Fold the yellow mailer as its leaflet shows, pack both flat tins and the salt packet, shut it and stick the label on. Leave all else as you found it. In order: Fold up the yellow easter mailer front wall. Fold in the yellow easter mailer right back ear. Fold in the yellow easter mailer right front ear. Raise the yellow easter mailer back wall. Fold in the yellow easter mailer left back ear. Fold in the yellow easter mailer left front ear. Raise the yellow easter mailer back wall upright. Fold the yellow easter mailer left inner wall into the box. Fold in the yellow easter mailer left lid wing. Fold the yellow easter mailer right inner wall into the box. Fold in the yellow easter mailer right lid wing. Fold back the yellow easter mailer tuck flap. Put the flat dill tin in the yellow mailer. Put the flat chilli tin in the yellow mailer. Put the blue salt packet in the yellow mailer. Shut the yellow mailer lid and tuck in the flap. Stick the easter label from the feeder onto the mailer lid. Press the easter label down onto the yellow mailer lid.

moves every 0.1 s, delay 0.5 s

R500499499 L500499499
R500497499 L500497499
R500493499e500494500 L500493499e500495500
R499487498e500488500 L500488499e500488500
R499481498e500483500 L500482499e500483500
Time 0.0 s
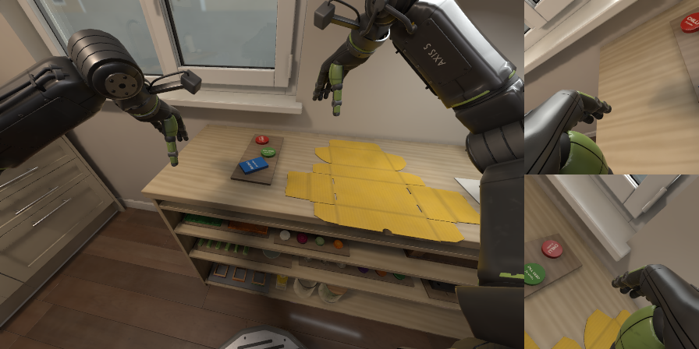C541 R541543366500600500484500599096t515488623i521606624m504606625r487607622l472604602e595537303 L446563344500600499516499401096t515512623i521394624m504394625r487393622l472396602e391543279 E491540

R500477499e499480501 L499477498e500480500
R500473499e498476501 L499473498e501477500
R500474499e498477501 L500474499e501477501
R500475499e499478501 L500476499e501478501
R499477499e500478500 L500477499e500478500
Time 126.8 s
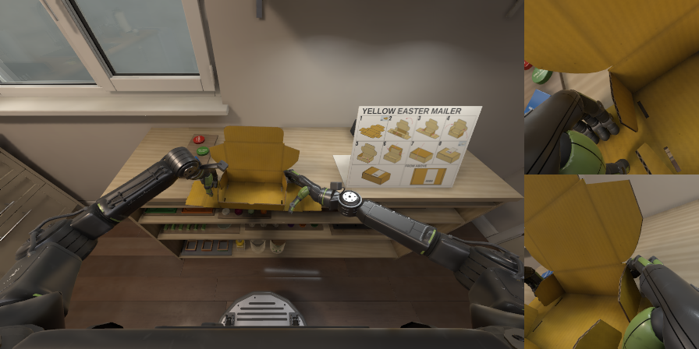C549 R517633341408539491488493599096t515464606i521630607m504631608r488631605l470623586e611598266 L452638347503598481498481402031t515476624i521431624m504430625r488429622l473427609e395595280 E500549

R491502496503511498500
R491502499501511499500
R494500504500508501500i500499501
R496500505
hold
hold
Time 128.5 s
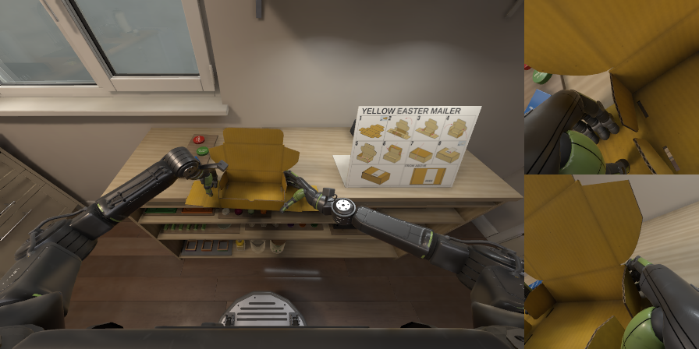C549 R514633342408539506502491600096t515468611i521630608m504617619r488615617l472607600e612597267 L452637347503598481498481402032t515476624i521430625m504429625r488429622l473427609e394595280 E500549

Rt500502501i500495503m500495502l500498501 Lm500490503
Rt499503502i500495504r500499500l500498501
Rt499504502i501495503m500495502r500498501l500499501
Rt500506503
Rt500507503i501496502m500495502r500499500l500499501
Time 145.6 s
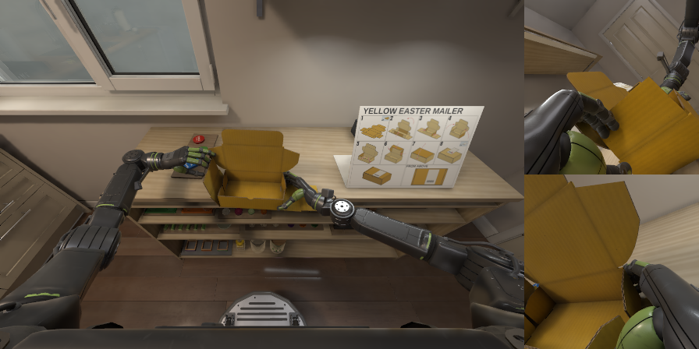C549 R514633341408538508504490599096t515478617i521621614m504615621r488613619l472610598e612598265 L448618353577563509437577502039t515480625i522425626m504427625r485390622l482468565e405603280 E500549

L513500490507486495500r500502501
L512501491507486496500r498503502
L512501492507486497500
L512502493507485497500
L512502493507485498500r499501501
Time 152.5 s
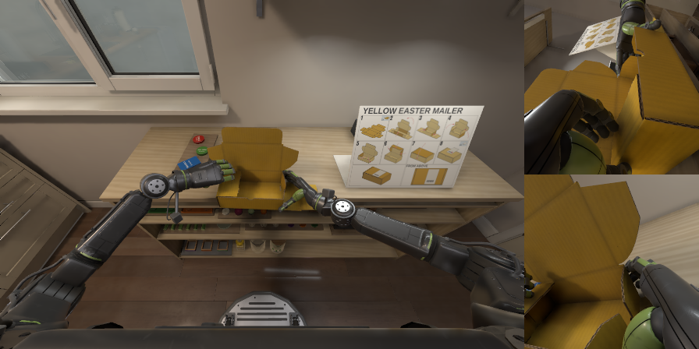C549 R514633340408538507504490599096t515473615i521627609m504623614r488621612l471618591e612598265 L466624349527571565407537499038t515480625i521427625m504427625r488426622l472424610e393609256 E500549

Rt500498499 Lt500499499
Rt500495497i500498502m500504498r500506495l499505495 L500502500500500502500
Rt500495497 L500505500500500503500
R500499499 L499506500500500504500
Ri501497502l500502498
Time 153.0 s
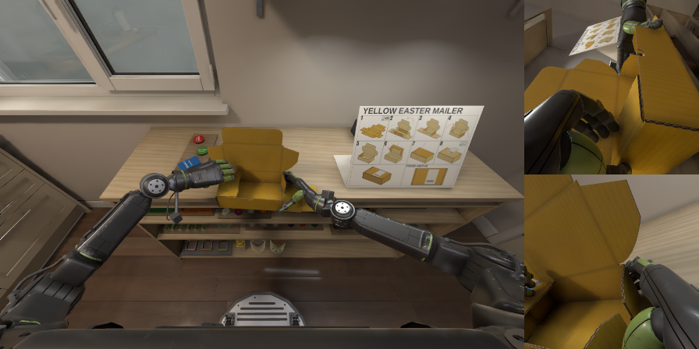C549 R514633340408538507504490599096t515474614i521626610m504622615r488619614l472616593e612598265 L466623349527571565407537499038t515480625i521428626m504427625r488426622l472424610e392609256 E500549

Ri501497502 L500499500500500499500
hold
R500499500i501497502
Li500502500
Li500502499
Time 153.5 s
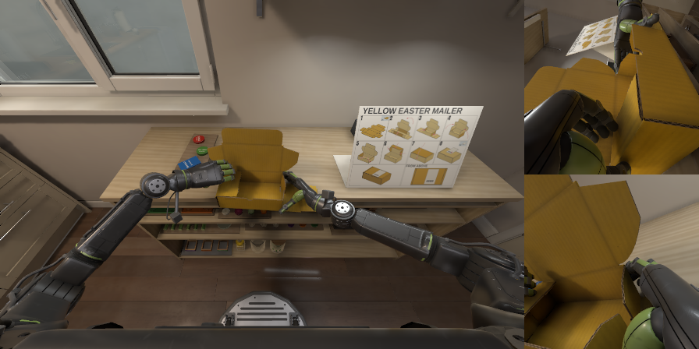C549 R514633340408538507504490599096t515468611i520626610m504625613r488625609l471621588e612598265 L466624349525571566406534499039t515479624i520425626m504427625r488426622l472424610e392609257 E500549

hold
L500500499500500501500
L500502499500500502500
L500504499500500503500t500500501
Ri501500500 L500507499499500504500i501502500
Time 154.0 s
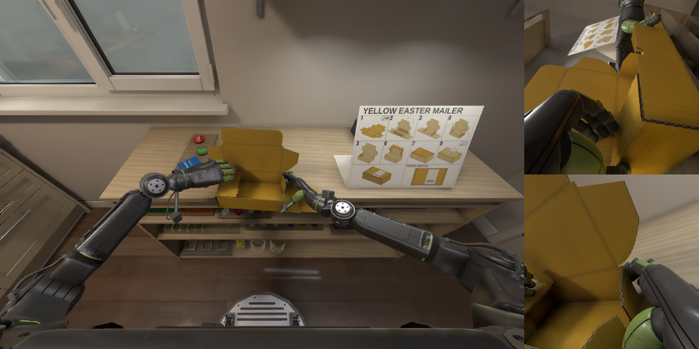C549 R514633340408538507504490599096t515468611i521624612m504626613r488625609l471621588e612598265 L466623349527571566407536499038t515480624i521427626m504427625r488426622l472424610e392609256 E500549

Ri500501500 L500499499500500500500
hold
Lt500499499
L500499499
Ri500499500
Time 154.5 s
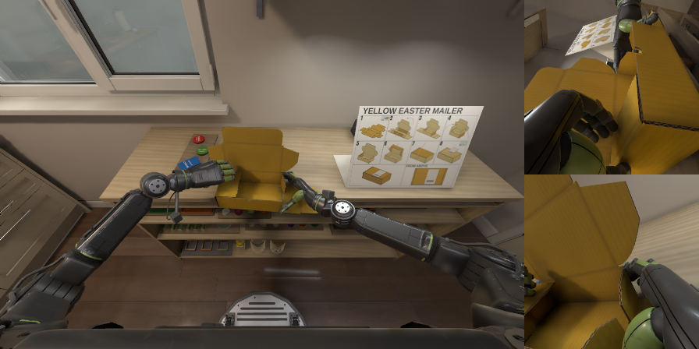C549 R514633340408538507504490599096t515468611i521624612m504626613r488625609l471621588e612598265 L466624349525571566406534499039t515480624i520426625m504427625r488426622l472424610e392609257 E500549

hold
Lt500498500
Rt501501500 L499501499500501500500
L498503499500502501500
L497504499499503502500
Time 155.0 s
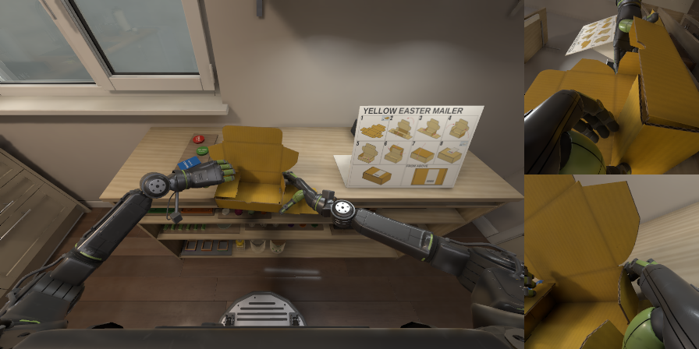C549 R514633340408538507503490599096t515468611i521625612m504626613r488625609l471621588e612598265 L466624349525571566406534499039t515481624i521427625m504427625r488426622l472424610e392609256 E500549

L499504499500504506500i500502500
L502505499501503512500
Ri500501500 L502505499501502512500t500501500
L501505499501502505500
L500506499501502500500i500500501
L499506499501502499500
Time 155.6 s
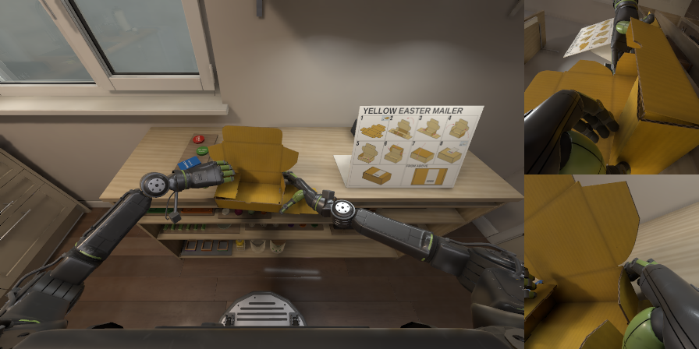C549 R514633340408538507503490599096t515468611i521624612m504626613r488625609l471621588e612598265 L465625349526572564405532502037t515479624i521427625m504427625r488426622l472424610e392608258 E500549

L499506500501502499500
L500505500
L500503500500500499500
Li500501499
hold
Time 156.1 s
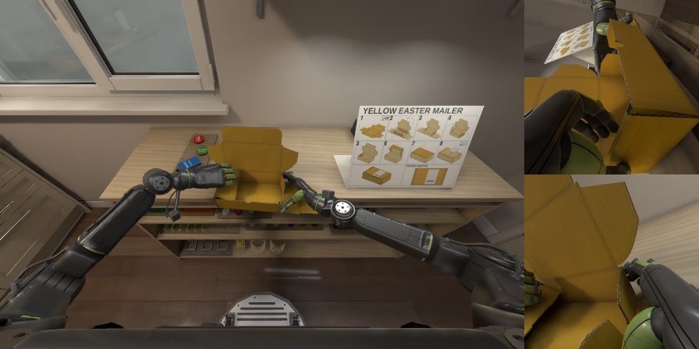C549 R514633340408538507503490599096t515469611i521625612m504626613r488625609l471621588e612598265 L465628349521573565403521507038t515480624i521427626m504427625r488426622l472424610e392607259 E500549

hold
Rt500499500 L498502499503500506500t500495500m500505500r500506500l501503500
L497506498505499513500i501500500
L496507498506499515500m500505500r500506500l500504499
L497507498506499515500t500496500m500504500l500503499
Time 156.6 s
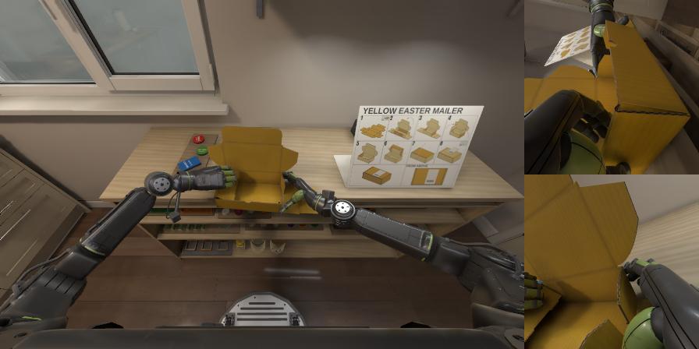C549 R514633340408538507503490599096t515469611i521625612m504626613r488625609l471621588e612598265 L465630349523572565403523508038t515480624i521427626m504427625r488426622l472424610e392608259 E500549

L497505499505499514500t501492498i500506499m500502499l500504500
Rt500501500 L498502500504500513500t502482495i499511498m500504498
L498501500503500512500t503475491i499516496m500506497
L499500500503500511500t502482494i500512497m500504498
L500499499502500507500t500494499i500508499m500503500r500503500l500503500
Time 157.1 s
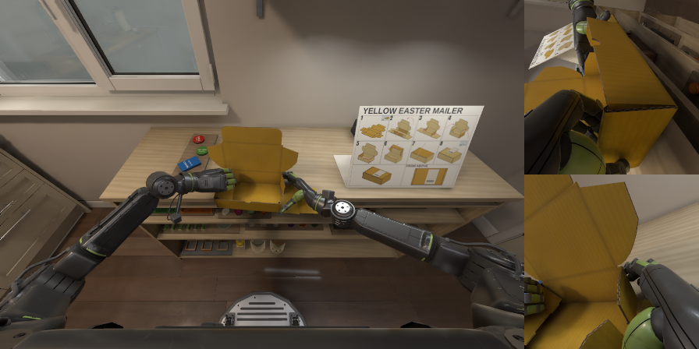C549 R514633340408538507503490599096t515468611i521625612m504626613r488625609l471621588e612598265 L464632349512571570401508509032t515475624i521425625m504431625r488432622l473428610e392607259 E500549

L500499499501500503500t499495499
Lt499494498
Lt499491498m500503500r500503500l500503500
Lt499489497i500509498
Lt500480492i500514496m500506498
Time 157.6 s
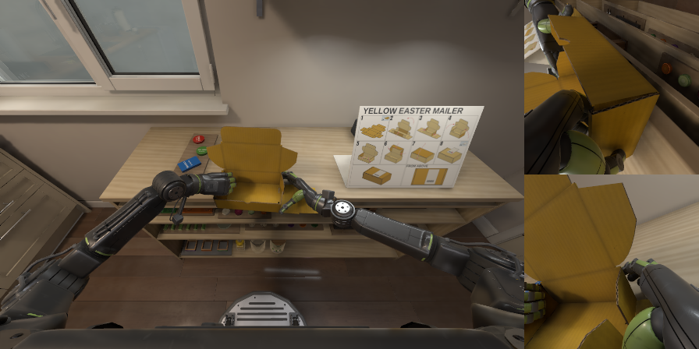C549 R514633340408538507503490599096t515469611i521625612m504626613r488625609l471621588e612598265 L462633349494566575402482508016t516465622i521431624m504436623r488433622l473432609e393607262 E500549

L499500499t501476490i500515495
L498500499t501475490i500516495m500508497r500501500l500501500
hold
L499499499i500515496r500502500l500502500
Lt500483494i500513497m501507498l500502500
L499498499500500498500t500492497i500507498r500502500l500502500
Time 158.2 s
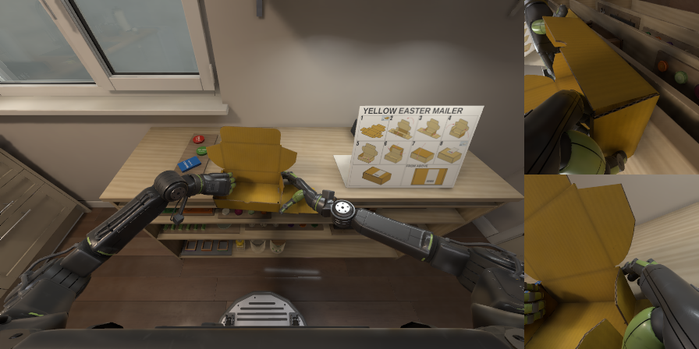C549 R514633340408538507503490599096t515469611i521625612m504626613r488625609l471621588e612598265 L462633349494566575402481508016t516466623i520433625m504438624r488438622l472436609e393607262 E500549

R500499499 L499498499500500496500i500507498
L499498500500500494500t500489496i500508498m500507497r500503500l500502500
L499498500500500494500
L499498499500500494500
L500499499499500494500m501508497r500504498l500501500
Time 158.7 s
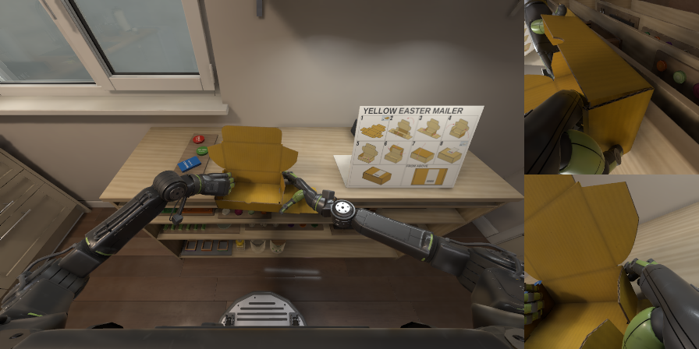C549 R514633340408538507503490599096t515468611i521625612m504626613r488625609l471621588e612598265 L462633349494566575402481508005t515459622i521439624m504440624r488440622l472438609e392606261 E500549

L500499499499500495500
L499499499500500495500t501485494i499508497m501509497r501505498
Lt502481492i499509497m500509496
L500499499500500498500t502478490i499510496m500510495r501505498
Lt503479491
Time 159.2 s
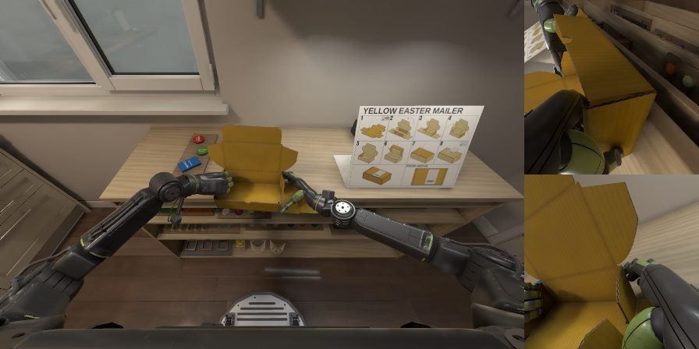C549 R514633340408538507503490599096t515469611i521625612m504626613r488625609l471621588e612598264 L461633349501567575401492508005t514460622i521440624m504441624r487442623l472441609e391606259 E500549

Ri500499500 Lt503478491m500511495l500501500
Rt500496496i500504495m500505495r500505496l499504495 Lt502481492i500508497m500510495
R499499498t500495495i500505494 L500502499t502486495i500506498m500508496
R499499497500500499500i500505495l499503496 L500505499t501489496i500504499r500504498
R499499497501500498500i500502499 L499507499500499499500t501492498i500503500m501507497
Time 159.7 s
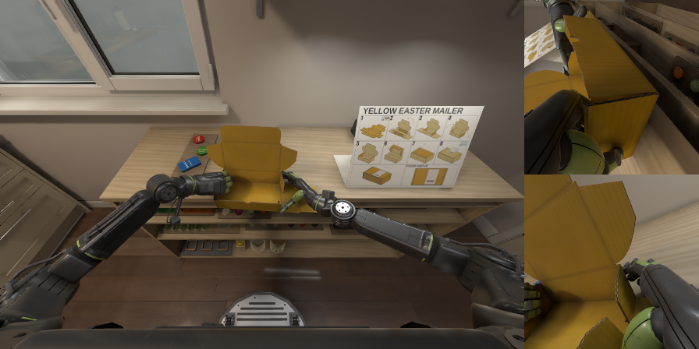C549 R514633340408539507503490599096t515469611i521625612m504626613r488625609l471621588e612598265 L461633349505567574400498508004t514460622i521441624m504442624r488442622l472441609e390606258 E500549

R499500497 L499510499t501493498i500502500r500503499
R499500498500500499500 L498512499t502494499i500501500
L498512499m500505498r501502499
Ri500498501 L497512499499499500500t504494498i500499500
R499500499 L497514498t504492498i500501500m500506498l500502500
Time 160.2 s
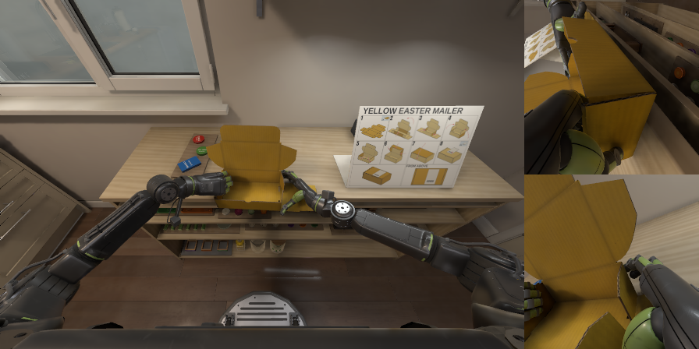C549 R514633339408539507503490599096t515464606i521630606m504630608r487630605l470624584e613597266 L461634349505566575400499508004t514461623i521441624m504442624r487442622l472442609e390606258 E500549

R496499500 Lt503491497i500503499m500503500r500501500
R493499501499501501500 L497512500500500500500
R492499501 Lt502492497
R493499501499501501500
R495499501i500499501
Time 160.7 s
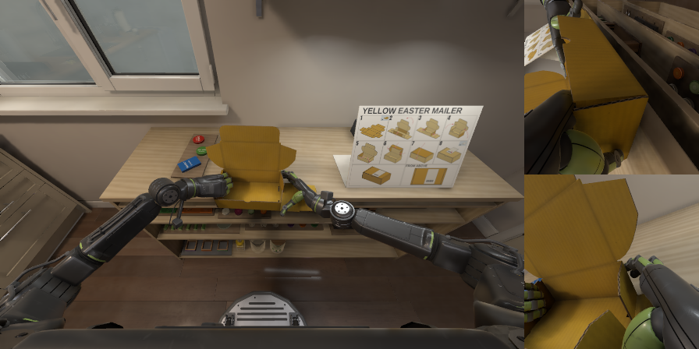C549 R513633339409540507503490599096t515464606i521631607m504630608r487630605l470624585e613596266 L461636350505566575400500507006t513463624i521441625m504443624r488443621l472442609e391607258 E500549

hold
hold
R505497500 L497506500t503489497i499503499m500504499r500502499
R512494500t501500501l499502497 L497503500t504481493i499507498m501506498r500503499
R517493500 L497502501t505475490i499511496m501508497r500504499
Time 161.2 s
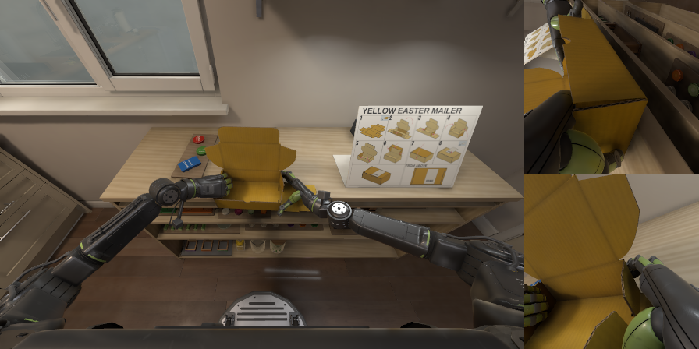C549 R511633340408539508505491599096t515463606i521630607m504630608r487630605l470624585e611596269 L461637349505568573400501507006t513463623i521442624m504442625r488442622l472443610e391607258 E500549

R517493499l499502498 Ll501501499
R510495499i500501500 Lt504476489i500512495m500509496l501502499
Lt504476489r501504498
L499503500l500501500
hold
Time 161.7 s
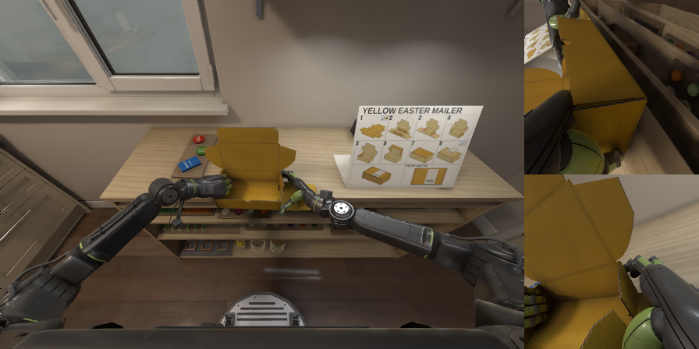C549 R514632339408539508505491599096t515463606i521629607m504630608r487630605l470624585e614594266 L461637349505568573400500507005t513462623i521442624m504442625r487443622l472443610e391607258 E500549

R500499499
R500499499
R500499499
R500498498
hold
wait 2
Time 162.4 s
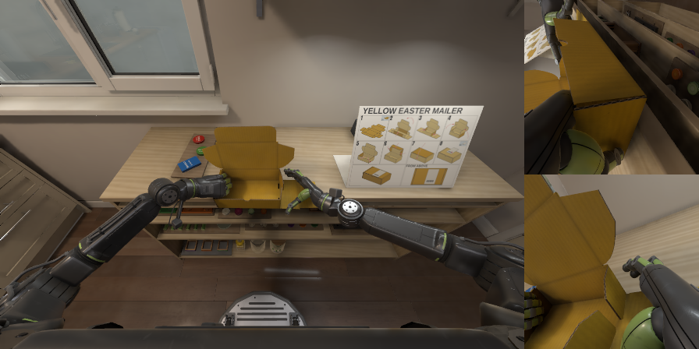C549 R518630339408539508505491599096t516463607i521630607m504630608r487630605l469625583e616593264 L461637349505567574400500507004t514461623i522442624m504443625r488444621l472444609e390607257 E500549

hold
Re501496502 Lt503475489m501509496r500502499l500501500
Re502493505
Re502490507
R500499499e502488509
Re502486511
Re501485513
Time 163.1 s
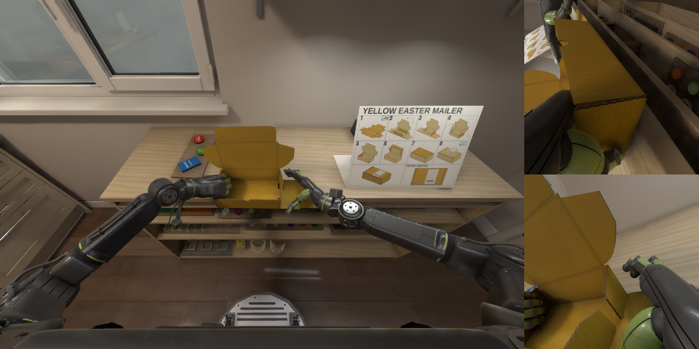C549 R518630339408539508505491599096t516463607i521630607m504630608r487630605l469625583e616592264 L461637349505567574400500507004t514461623i522442624m504443625r488444621l472444609e390607257 E500549

Re500482514
Re499481515
Re498481516
R499499499500500500500e497481516
Re495478518
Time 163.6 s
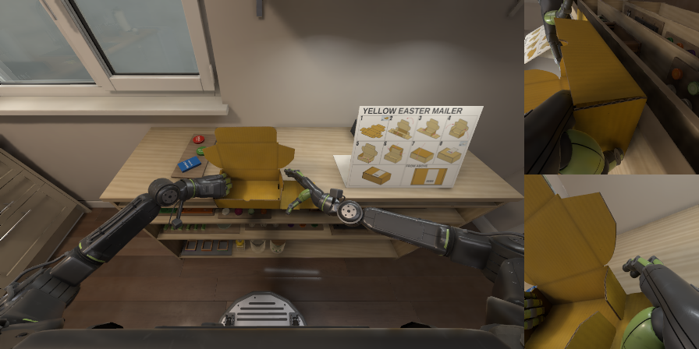C549 R518630339408539508505491599096t516463607i521630607m504630608r487630605l469625583e617586269 L461637349505567574400500507004t514461623i522442624m504443625r488443621l472445609e390607257 E500549

R500499500e493477519
Re491478519
Re491483516
hold
hold
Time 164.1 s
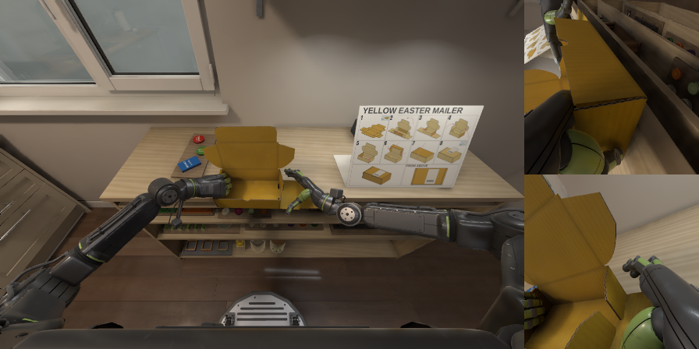C549 R518630338408539508505491599096t516463607i521630607m504630608r487630605l469625583e616575278 L461637349505567574400500507004t514461623i522442624m504443625r488443621l472445609e390607257 E500549

hold
R501498499499499500500t499501500i500497501m500499501r500499501l501499501
R509490498493497498500t500509508i500486511m500488510r500488510l503490511e511491489 L500503499501499500500
R516482498488495496500t500512509e518482482 L501503498
R517482497488494495500t500511508i500488509m500488509r500488509l502491509e515482484 L501503498501499500500
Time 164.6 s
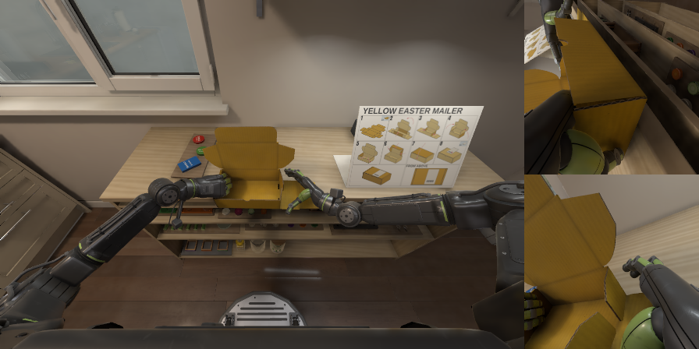C549 R518630339408539508505491599096t516463607i521630607m504630608r487630605l469625583e613568284 L461637349505567574400500507004t514461623i522442624m504443625r488443621l472445609e391607257 E500549

R513486497490495496500t500508505i500486508m500487508r500487508l501489509e510484489 L501503498
R510488498492496497500t500505503i500487507m500488507r500488507l500489508e504482496 L501503498501499500500
R509489498492496497500t500504503i500488506m500488506r500488505l500490508e497469506 L501503498e502502497
R509489499492496497500t500504502i500488503m500488503r500488502l500490506e490459513 L501503498500499500500e502505498
R509488498492496497500t500505503i500490501m500489501r500489501l500492505e488459512 L501503498500499500500
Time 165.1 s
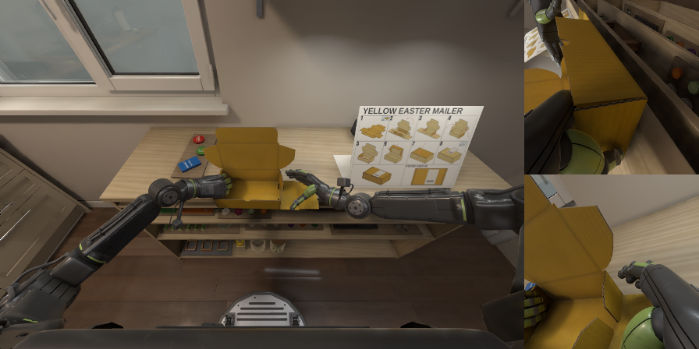C549 R524625337410544497499505600096t515474615i521617618m504619618r488619614l472616593e618562278 L461637349504567574400500506004t513462623i522443624m504443625r488443621l472444610e391607257 E500549

R510488497492496497500t500508504i500488500m500488500r500487500e491468506
R504489497495496493500t500510505i500489500m500488500r500487500l500497502e493476503 L502503497500499500500
R490492496500497488500t500512504i500488500m500488500r500488500l500491504 L503503497500498500500
R479493496504497484500t500512502i500488500m500488500r500488500l500490504
R475493495506497483500t500513501i500489500m500488500r500488500l500490503 L501502497501499499500
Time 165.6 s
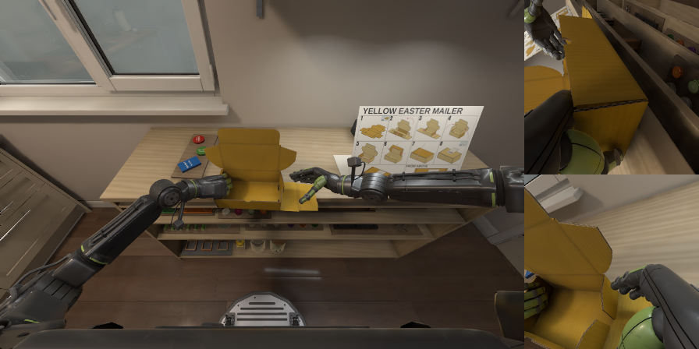C549 R530619336414548484492520598096t515481620i521598626m504600625r488600621l472600604e617546280 L462637349503567574400500504004t513462624i522443624m504443625r488443621l472444610e392608257 E500549

R475493495507497483500i500488500m500488500r500488500l500488501 L500502498
R475493495507497483500t500508499i500495500m500488500r500490500l500489500
R475493495507497483500t500509500i500494500m500495500r500495500l500490499
R475493496507497483500t500510500m500496500r500497500l500497500e471484517
R475494495507497483500t500511500l500495500e470487517
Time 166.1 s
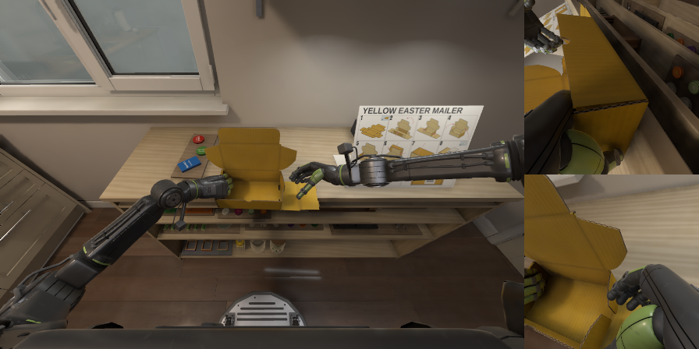C549 R526616335425563479491522597072t515496625i521582625m504584625r488583621l472590609e613537283 L462637349501567574400499502004t513462624i522443624m504443625r488443621l472444610e392609256 E500549

R476494495507497483500t500511500e467488517
R476494495507497483500t500503500i500499500e464488516
R476495495506498483500t500506499i500496499m500497499e461491516
R475495495506497483500t500504500i501500500m499500500e459493515
R475494495507497483500t500508499i500497500m500498500e456491512
